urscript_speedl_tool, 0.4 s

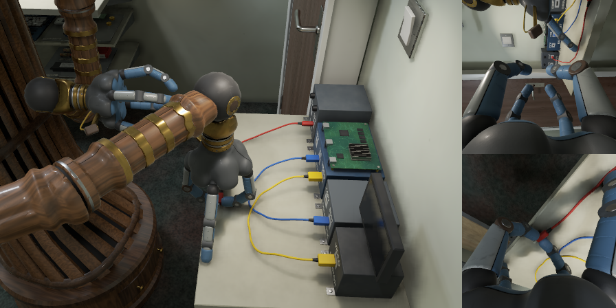R -23 678 552, 0 100 0, 99 0 -16, 6, tips 0 -13 161, 139 0 163, 0 13 161, -137 0 165. L -138 541 731, 100 3 -5, -6 71 -70, 48, tips 0 34 179, 34 0 178, 0 -34 178, -34 0 179. Camera 679, 0 69 72, 100 0 0

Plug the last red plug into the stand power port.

speedl(in_tool([-0.001, -0.001, -0.020, 0.00, -0.01, 0.00]), a=5) # right
rq_move(255) # right
set_thumb([0.000, 0.000, 0.000]) # right
set_index([0.000, 0.000, 0.000]) # right
set_middle([0.000, 0.000, 0.000]) # right
set_ring([0.000, 0.000, 0.000]) # right
speedl(in_tool([0.000, 0.000, 0.000, 0.00, 0.00, 0.00]), a=5) # left
rq_move(192) # left
set_thumb([0.000, 0.000, 0.000]) # left
set_index([0.000, 0.000, 0.000]) # left
set_middle([0.000, 0.000, 0.000]) # left
set_ring([0.000, 0.000, 0.000]) # left
